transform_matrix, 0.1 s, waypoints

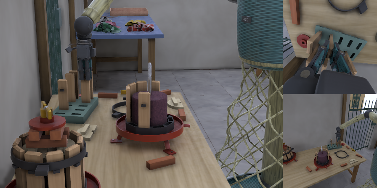R 819 -358 882, 0 0 -100, 56 83 0, 13. Base. Camera 1421 1436 1363, -42 -86 -29, -90 44 0
matrix: -0.828 0.561 0.001 0.819 0.561 0.828 -0.004 -0.358 -0.003 -0.003 -1.000 0.882; gripper: 0.013
base: 0.000 0.000 0.000

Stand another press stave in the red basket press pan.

matrix: -0.827 0.562 0.004 0.818 0.562 0.827 0.003 -0.356 -0.001 0.005 -1.000 0.913; gripper: 0.000
